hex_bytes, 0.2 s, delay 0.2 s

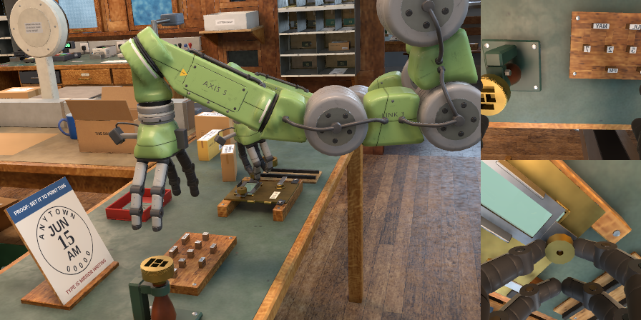R 19 471 1378, 21 97 9, -39 0 92, 18, tips 18 -18 147, 18 17 147, -18 7 143, -18 -7 143. L -150 350 876, 0 100 0, 33 0 94, 126, tips 18 74 147, 18 -74 147, -18 -74 147, -18 74 147. Base. Camera 535, -2 30 95, 100 7 0

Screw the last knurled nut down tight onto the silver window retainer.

80E8417FE71F7F8418D4E8007EB80180081B8018008228018007DE801800800800800800800000800800800800800800800800800800800800800800800
